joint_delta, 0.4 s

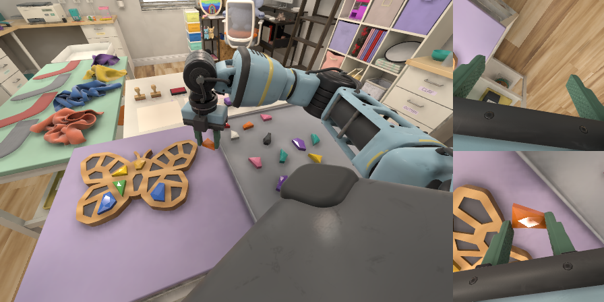R joints 113 51 -73 105 -93 101 111, 511 -271 81, -1 0 -100, -85 -53 1, 43. L joints 15 126 40 110 128 -93 39, 414 335 286, 0 0 -100, 0 100 0, 110. Torso joints 330. Base. Head -43 46. Camera 198 -55 432, 51 -47 -72, -68 -73 0

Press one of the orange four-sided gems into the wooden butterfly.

R518308483317456494518490 L500499500500500500500500 B500500500 E500500
